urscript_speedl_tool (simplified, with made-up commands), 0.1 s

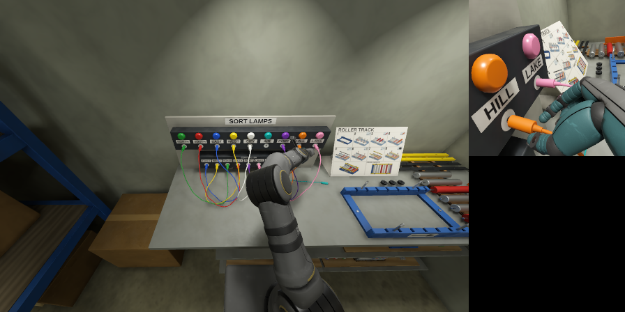R 349 517 624, -2 59 81, 100 1 2, 9, tips 13 24 104, 13 55 105, 5 36 61. Base. Head 0 42. Camera 741, 0 66 75, 100 0 0

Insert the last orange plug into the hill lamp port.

speedl(in_tool([-0.002, 0.003, -0.010, 0.00, 0.00, 0.00]), a=5)
rq_move(222)
set_thumb([-0.003, 0.002, 0.009])
set_index([0.000, 0.000, 0.000])
set_middle([0.000, 0.000, 0.000])
set_base([0.000, 0.000, 0.00])
set_head([0.00, 0.00])
